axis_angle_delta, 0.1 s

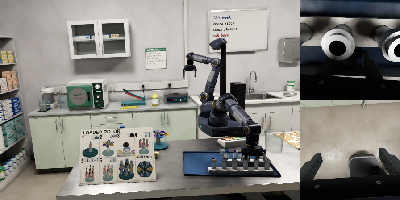R 169 -493 423, 1 -28 -96, -100 -4 0, 110. L 63 807 19, 0 0 -100, 98 -21 0, 46. Base. Camera 662 2105 690, -2 -98 -19, -100 3 -4

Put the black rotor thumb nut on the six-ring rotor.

right position: 0.0 0.0 0.0
left position: 0.0 0.0 0.0; rotation: 0.96 0.07 0.26 0.1; gripper: 0.6
base: 0.0 0.0 0.0
